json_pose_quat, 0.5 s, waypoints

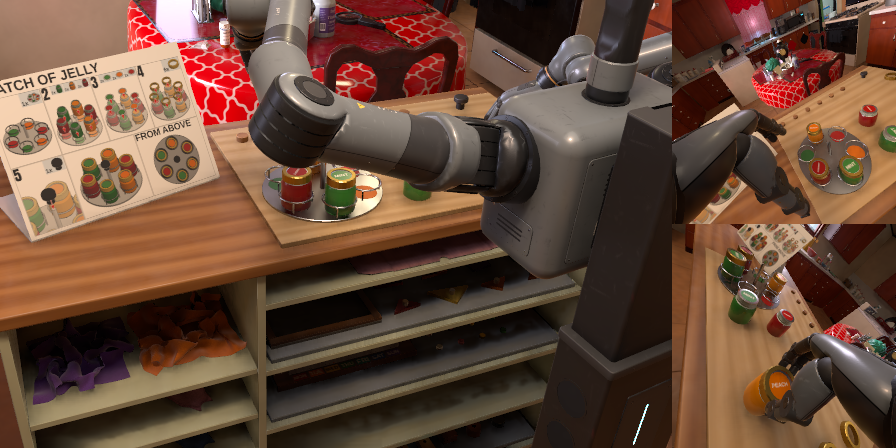R 466 -225 112, 0 -1 -100, 76 64 0, 50, tips 19 13 124, 27 81 125, 6 79 124, -14 43 56. L 505 313 310, -5 -26 -96, -98 21 0, 95, tips 17 9 123, 29 -102 125, 6 -103 125, -13 -41 67. Base. Camera -694 875 870, 73 -42 -54, -48 -88 4
{"right": {"position": [0.466, -0.225, 0.112], "rotation": [0.005, 0.422, 0.907, -0.005], "gripper": 0.050, "thumb": [0.019, 0.013, 0.124], "index": [0.027, 0.081, 0.125], "middle": [0.006, 0.079, 0.124], "ring": [-0.014, 0.043, 0.056]}, "left": {"position": [0.505, 0.313, 0.310], "rotation": [0.105, 0.624, -0.770, 0.086], "gripper": 0.095, "thumb": [0.017, 0.009, 0.123], "index": [0.029, -0.102, 0.125], "middle": [0.006, -0.103, 0.125], "ring": [-0.013, -0.041, 0.067]}, "base": [0.000, 0.000, 0.000]}

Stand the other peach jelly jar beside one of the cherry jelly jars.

{"right": {"position": [0.501, -0.193, 0.176], "rotation": [0.005, 0.069, 0.998, -0.008], "gripper": 0.035, "thumb": [0.021, 0.044, 0.118], "index": [0.026, 0.065, 0.123], "middle": [0.006, 0.065, 0.120], "ring": [-0.013, 0.043, 0.056]}, "left": {"position": [0.524, 0.219, 0.282], "rotation": [0.215, 0.575, -0.772, 0.163], "gripper": 0.096, "index": [0.029, -0.103, 0.125], "ring": [-0.013, -0.040, 0.067]}}
